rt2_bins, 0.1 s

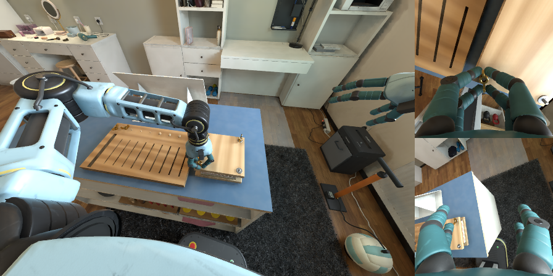R 553 -284 1092, 51 27 -82, -7 -93 -35, 112, tips 19 -66 131, 19 66 131, -19 66 131, -19 -66 131. L 373 127 875, 0 1 -100, 51 -86 -1, 2, tips 18 8 131, 19 -10 131, -19 -8 131, -19 10 130. Base. Head 17 50. Camera 126 21 1330, 62 19 -76, 29 -96 0

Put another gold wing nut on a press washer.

0 128 128 128 128 128 128 0 128 128 128 128 128 128 128 128 128 128 128 128 128 128 128 128 128 128 224 128 131 128 128 126 127 128 125 128 128 131 128 128 128 128 128 128
